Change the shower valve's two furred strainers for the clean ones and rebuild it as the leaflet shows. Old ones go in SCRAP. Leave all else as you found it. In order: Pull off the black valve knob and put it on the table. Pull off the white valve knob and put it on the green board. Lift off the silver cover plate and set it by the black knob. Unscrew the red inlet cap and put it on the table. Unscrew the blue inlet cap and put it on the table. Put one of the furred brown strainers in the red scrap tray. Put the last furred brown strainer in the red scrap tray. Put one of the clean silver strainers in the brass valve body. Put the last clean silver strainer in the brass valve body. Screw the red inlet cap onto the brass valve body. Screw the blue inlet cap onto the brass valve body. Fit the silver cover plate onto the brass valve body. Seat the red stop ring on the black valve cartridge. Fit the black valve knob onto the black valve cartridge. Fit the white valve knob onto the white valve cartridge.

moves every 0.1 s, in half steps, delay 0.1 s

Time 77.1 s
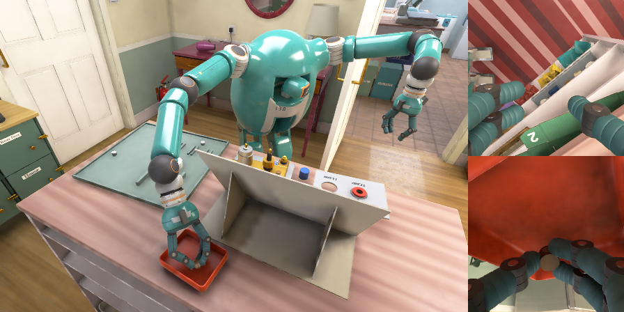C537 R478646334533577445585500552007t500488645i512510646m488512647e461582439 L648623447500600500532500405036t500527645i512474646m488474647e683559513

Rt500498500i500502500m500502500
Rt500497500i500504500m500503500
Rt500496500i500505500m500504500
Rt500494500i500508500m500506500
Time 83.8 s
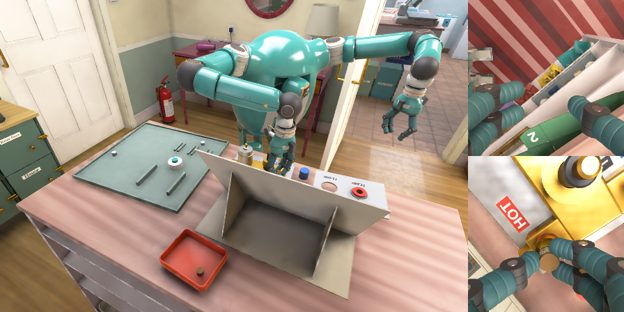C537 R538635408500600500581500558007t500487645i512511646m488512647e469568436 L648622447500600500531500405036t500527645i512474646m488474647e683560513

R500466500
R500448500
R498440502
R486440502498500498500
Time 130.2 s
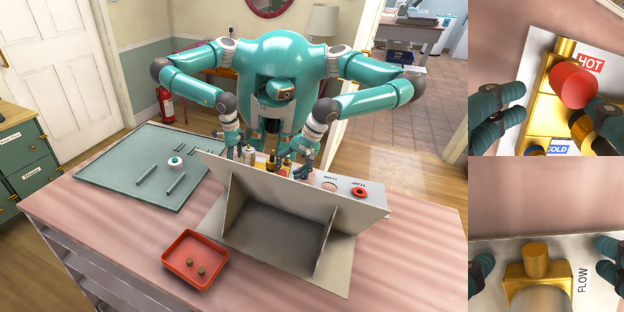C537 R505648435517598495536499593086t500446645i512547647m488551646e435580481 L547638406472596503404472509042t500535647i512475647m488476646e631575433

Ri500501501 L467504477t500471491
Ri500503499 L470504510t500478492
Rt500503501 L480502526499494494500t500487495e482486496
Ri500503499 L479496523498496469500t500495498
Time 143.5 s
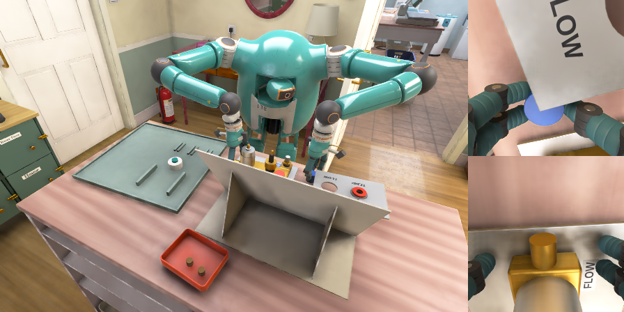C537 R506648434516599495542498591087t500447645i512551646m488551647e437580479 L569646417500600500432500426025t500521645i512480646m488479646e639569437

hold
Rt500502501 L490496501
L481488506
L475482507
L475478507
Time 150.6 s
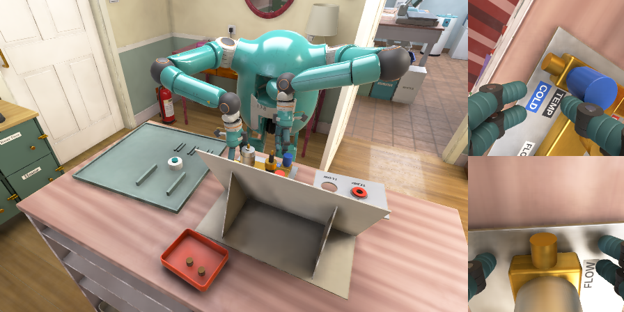C537 R507648434516599495542498591087t500447646i512551647m488551647e437580479 L549637441502596472505472404027t500520644i512476646m488476646e616557432

L529502465t500503501
L501500450t500504501e514496504
L476500454t500505501
L460500468
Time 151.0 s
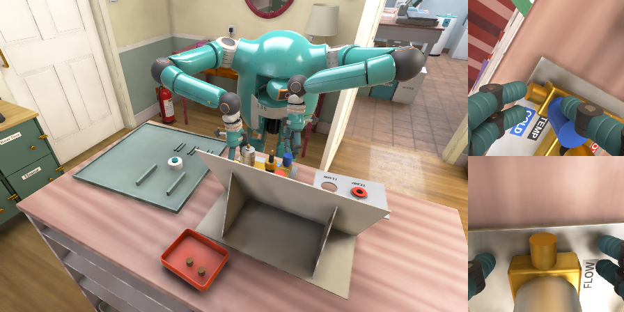C537 R507648434516599495542498591087t500448645i512551647m488551647e437580479 L554638435502596473506473404028t500521644i512476646m488476646e622556433

L451500489t500503501
Ri500490501 L459500509
L469500522
L480502530t500495499
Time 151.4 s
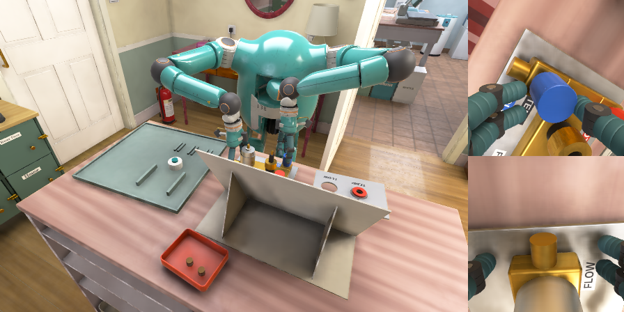C537 R506648434516599495542498591086t500448645i512551647m488551647e437580479 L547638432502596473506473404037t500530646i512476646m488476646e615557432

L493502535
L507502537t500490498
L524502535t500488497
L540502530t500488497
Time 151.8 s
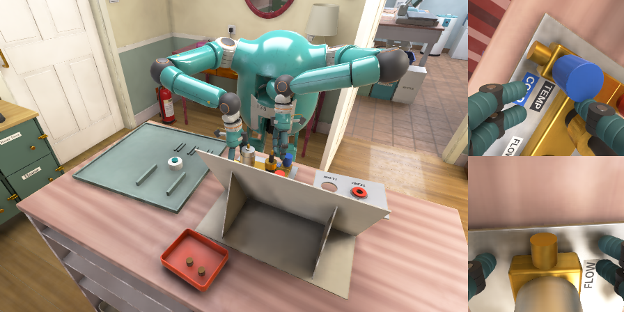C537 R506648434516599495542498591086t500448645i512552646m488551647e437580479 L543638437501596472505472404039t500532647i512476646m488476646e611557431

L559504508
L556504487t500501500e557492510
L529502463t500504501
L499500449t500505501
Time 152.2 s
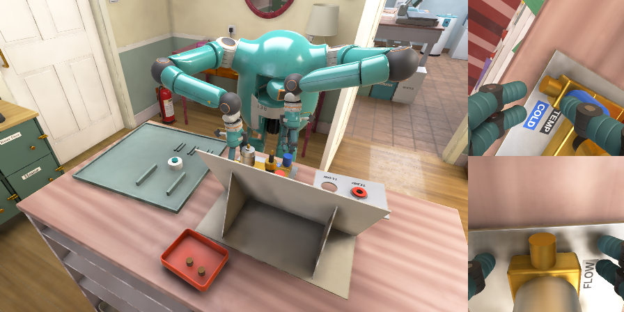C537 R507648434515599495542498591087t500447645i512551646m488551647e437580479 L555638439502596472506472404028t500521644i512476646m488476646e621556433

L476500456t500504501
L460500470t500505502
Ri500490502 L453502490
L463500503506502501500
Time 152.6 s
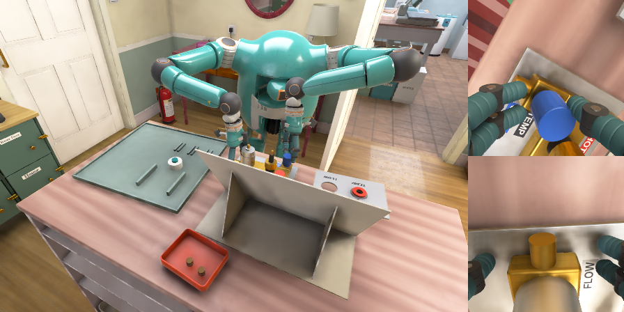C537 R507648434515599495542498591087t500447645i512551646m488551647e437580479 L551638431502596473506472404035t500528646i512476646m488476646e619557432

L491494493530502502500
L515490476554502503500t500495499
L517492478542500504500
hold
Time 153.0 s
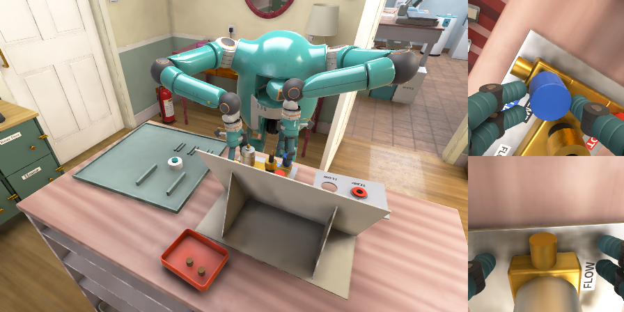C537 R507648434516599495542498591087t500448645i512551647m488551647e437580479 L549636429501600498506498400033t500526646i512476646m488476646e622560432

hold
hold
L500502498t500502500i500499501m500499501
Rt500503501 L500506498500494500500
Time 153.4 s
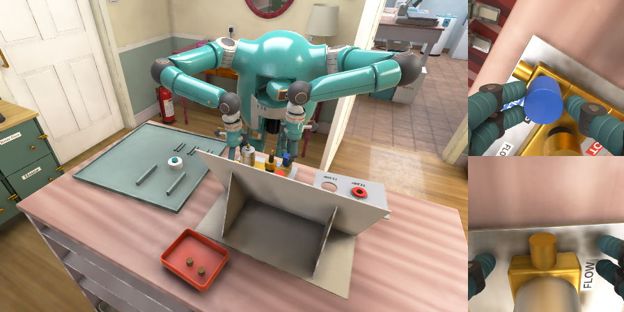C537 R507648434516599495542498591087t500448645i512551647m488551647e437580479 L549636429501600500506500400032t500525646i512476646m488476646e622560432

L500506498500458500500i500499500e500494502
L500502498500418500500
L500500498500394502500
Ri500490501 L502504500502386502500t500499500i500501500m500501500e502490502
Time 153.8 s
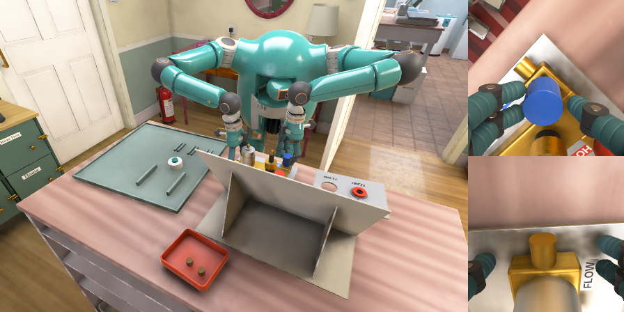C537 R506648434516599495542498591086t500448646i512551647m488551647e437580479 L549637429500600500537500407035t500527646i512475647m488475647e621559433

L502502500502388500500
Rt500503500 L500500500500402500500t500495500i500504500m500505500
L498500498500440500500t500489500i500510500m500506500
L500502498502478500500t500494500i500505500m500506500
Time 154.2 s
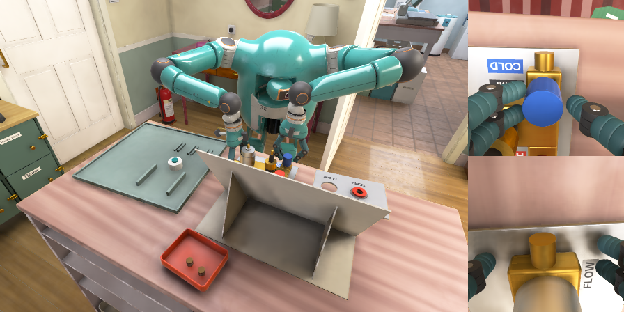C537 R507648434516599495542498591087t500448646i512551647m488551647e437580479 L550637429500600500593500463033t500526646i512476647m488476647e621557433

Lt500499499i500501499m500502499
L500502498500500500500t500494497i500505498m500507498
Lt500487495i500510496m500511496
L500502498500504500500t500483494i500513496m500514495
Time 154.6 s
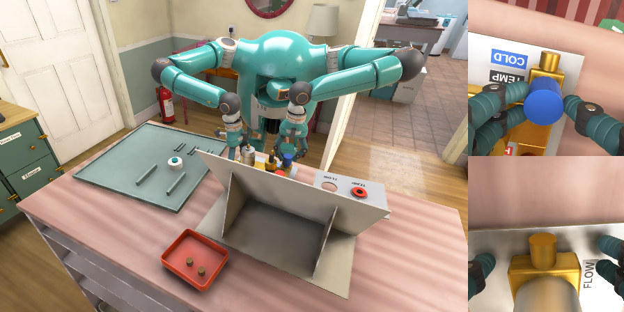C537 R507648434516599495542498591087t500448645i512551647m488551647e437580479 L549637429500600500596500472027t500522646i512478647m488478647e622557433

L500502498500522500500t500484494
L501502496500542500500i500513496m500514495
L501500496500560498500t500490496i500509497m500510497
L499500496500572498500
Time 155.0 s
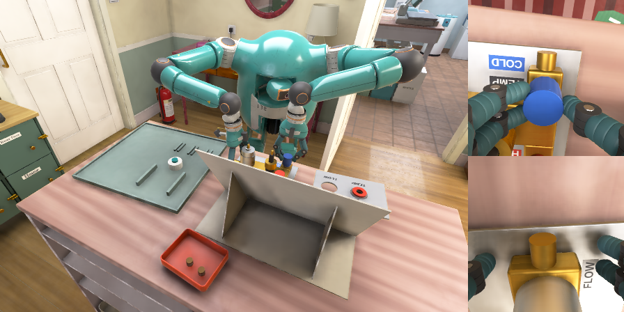C537 R507648434516599495542498591087t500448645i512551647m488551647e437580479 L550637429500600500587500451024t500520645i512479646m488479647e622558433

L498502498500566500500t500488496i500510497m500511497
L500502498500552500500t500486495i500512497m500512496e500498500
L500500498500530500500t500484494i500513496m500513496
hold
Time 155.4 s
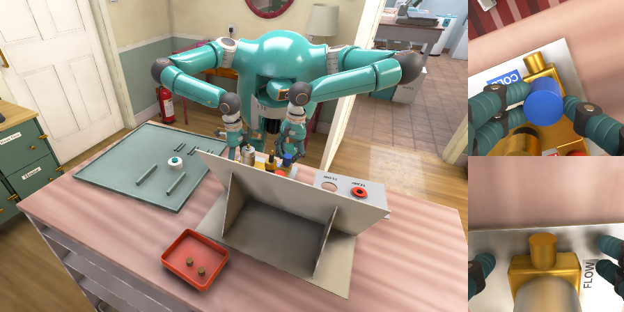C537 R507648434516599495542498591087t500448645i512551647m488551647e437580479 L549637429500600500561500421024t500521645i512479646m488479647e622559433

hold
L500502498500524500500
L498502498500548500500
L498500498500556500500
